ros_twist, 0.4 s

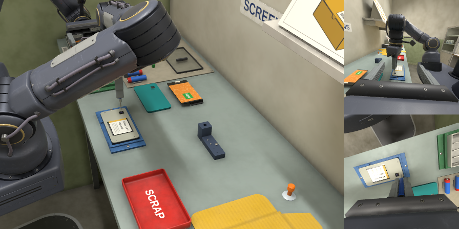R 370 -73 77, 0 0 -100, 39 92 0, 12. L 371 100 163, -21 -98 0, -98 21 0, 94. Base. Camera -14 -908 640, 46 68 -58, 83 -55 1

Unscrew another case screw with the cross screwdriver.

right_twist: {linear: {x: 0.000, y: 0.000, z: 0.013}, angular: {x: 0.00, y: 0.00, z: -0.50}}
right_gripper: {position: 0.000}
left_twist: {linear: {x: 0.000, y: 0.000, z: 0.000}, angular: {x: 0.00, y: 0.00, z: 0.00}}
left_gripper: {position: 0.094}
cmd_vel: {linear: {x: 0.000, y: 0.000}, angular: {z: 0.000}}
